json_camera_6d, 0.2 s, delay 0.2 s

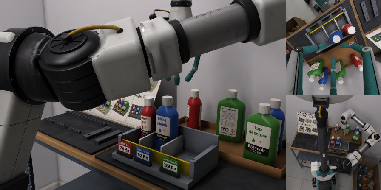R 102 -48 843, -1 96 27, 17 -27 95, 50, tips 0 -32 200, 27 16 199, -27 16 199. Base. Camera 1232, 0 -97 -26
{"arm": {"position": [0.102, -0.048, 0.843], "rotation": [-0.985, -0.058, 0.161, 0.171, -0.265, 0.949], "gripper": 0.050, "thumb": [0.000, -0.032, 0.200], "index": [0.027, 0.016, 0.199], "middle": [-0.027, 0.016, 0.199]}, "base": [0.000, 0.000, 0.000]}

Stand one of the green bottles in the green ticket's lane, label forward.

{"arm": {"position": [0.212, -0.040, 0.826], "rotation": [-0.902, -0.116, 0.417, 0.433, -0.239, 0.869], "gripper": 0.050, "thumb": [0.000, -0.032, 0.200], "index": [0.027, 0.016, 0.199], "middle": [-0.028, 0.016, 0.199]}, "base": [0.000, 0.000, 0.000]}
